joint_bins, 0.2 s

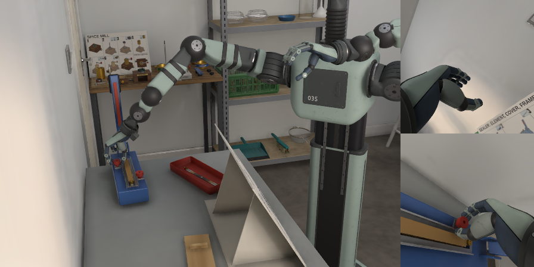R joints 123 45 4 72 37 -1 3, 510 -601 83, -1 0 -100, 43 -90 0, 26, tips 11 18 105, 20 57 105, 5 57 105, -8 36 47. L joints 154 45 63 137 23 30 -32, 434 3 452, 59 -50 -64, -49 40 -77, 49, tips 12 -8 104, 17 -70 105, 4 -70 105, -11 -71 102. Torso joints 739. Base. Camera 1567 433 755, -78 -50 -37, -53 85 -4

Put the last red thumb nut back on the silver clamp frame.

147 146 106 137 74 123 57 104 129 128 128 128 129 128 128 130 128 128 127 131 127 128 128 128 127 128 127 156 128 128 128 128 128 128 128 128 128 128 128 128 128 128 128 128
